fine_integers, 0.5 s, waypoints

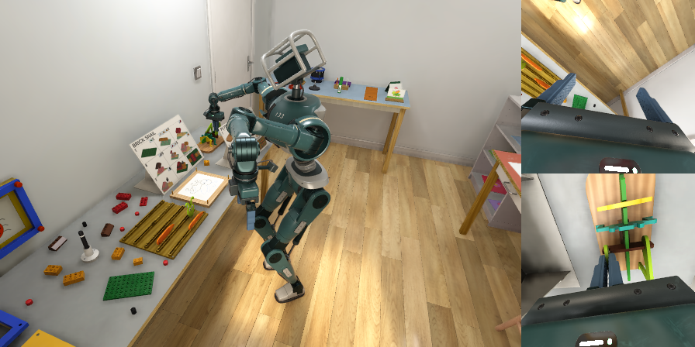R 311 -601 103, -3 1 -100, 82 -58 -3, 5. L 390 546 363, 0 0 -100, 0 100 0, 110. Base. Camera 545 1190 932, -25 -80 -55, -96 28 3
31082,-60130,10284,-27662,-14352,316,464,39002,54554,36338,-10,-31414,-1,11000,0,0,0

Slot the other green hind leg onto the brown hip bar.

30978,-60043,9383,-28564,-13697,-156,0,38993,54556,36347,-9,-31416,0,11000,-3,0,0
